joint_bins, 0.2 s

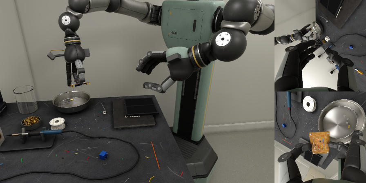R joints 107 11 -116 42 -65 37 -118, 757 -121 115, 17 31 -94, -36 -86 -35, 41, tips 0 -31 129, 23 92 138, 0 27 131, -23 87 141. L joints 98 32 -90 41 -69 56 2, 734 180 211, 15 -85 -50, 45 51 -74, 30, tips 0 24 145, 23 -23 146, 0 -23 146, -23 -23 147. Torso joints 656. Camera 1200 501 433, -72 -55 -43, -61 79 0

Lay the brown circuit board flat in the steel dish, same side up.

130 117 105 116 132 144 104 53 128 128 128 128 128 128 128 128 128 128 128 128 128 128 128 128 128 128 128 60 128 128 128 128 128 128 128 128 128 128 128 128 128
